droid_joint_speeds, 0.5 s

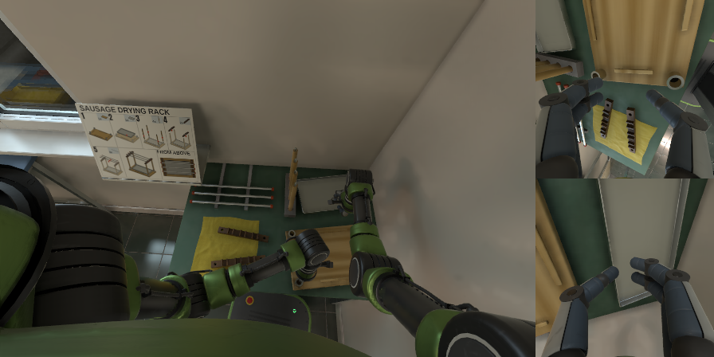R joints -1 17 62 -5 -96 -18, 572 -204 894, 35 13 -93, 88 30 37, 16, tips 0 -17 145, 12 16 146, -12 16 146. L joints -56 -4 97 16 -100 66, 298 -70 944, 37 5 -93, -92 -13 -37, 59, tips 0 39 145, 12 -38 146, -12 -38 146. Torso joints 836. Base. Camera 98 13 1825, 49 10 -86, 20 -98 0

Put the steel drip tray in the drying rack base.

[0.01, 0.06, -0.32, 0.01, 0.29, 0.03, 0.87, 0.000, 0.000, 0.000, 0.000, 0.000, 0.000, 0.000, 0.000, 0.000, 0.00, 0.00, 0.00, 0.00, 0.00, 0.00, 0.53, 0.000, 0.000, 0.000, 0.000, 0.000, 0.000, 0.000, 0.000, 0.000, 0.000, 0.000, 0.000, 0.000]
